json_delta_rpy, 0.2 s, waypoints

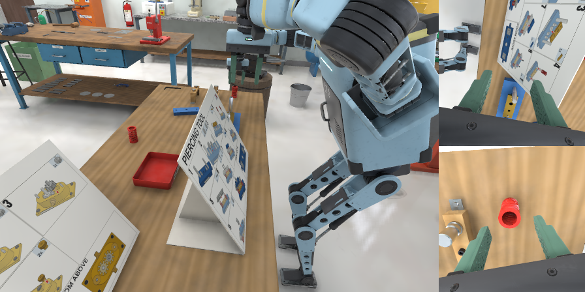R 478 -418 931, 0 0 -100, -98 -19 0, 59. L 425 218 1161, -1 0 -100, 100 1 -1, 54. Base. Camera 420 890 1380, 8 -83 -56, -99 -13 5

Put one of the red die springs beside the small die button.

{"right": {"position": {"x": 2.2, "y": -4.5, "z": -28.0}, "rotation": {"roll": 0.0, "pitch": -0.1, "yaw": 0.0}}, "left": {"position": {"x": 0.3, "y": -0.3, "z": -0.3}}, "base": {"forward": 0.2, "left": 0.0, "turn_left": 0.0}}
